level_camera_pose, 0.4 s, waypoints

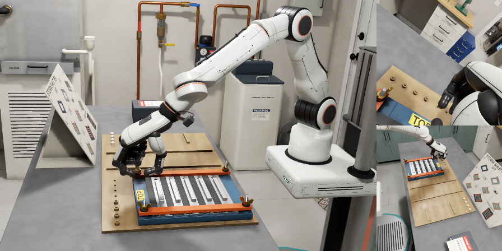R -109 559 1108, 0 100 2, -99 0 -12, 9, tips 25 44 155, 25 89 156, 9 62 105, -14 57 94, -30 55 85. Base. Camera 645, 2 34 94, 100 -5 0
R473640527500600502401500488009t500500500i500500500m500500500r500500500l500500500 B500500500

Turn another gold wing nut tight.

R477640503500600500419500442009i500499500r500501499l501500500
